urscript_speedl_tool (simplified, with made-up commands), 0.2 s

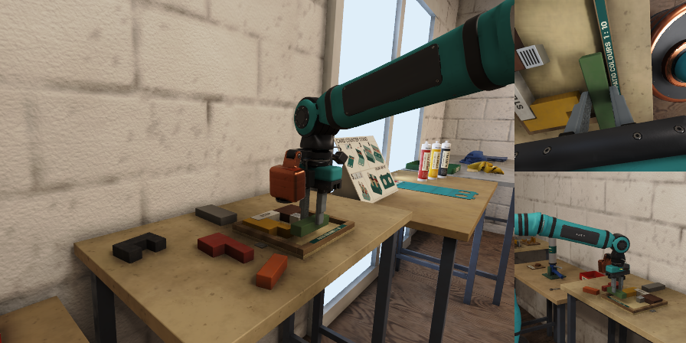R 131 216 646, 0 100 0, 74 0 -67, 28. Camera 1132, 0 17 98, 100 -3 0

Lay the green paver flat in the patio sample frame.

speedl(in_tool([0.001, 0.000, 0.023, 0.00, 0.00, 0.00]), a=5)
rq_move(254)
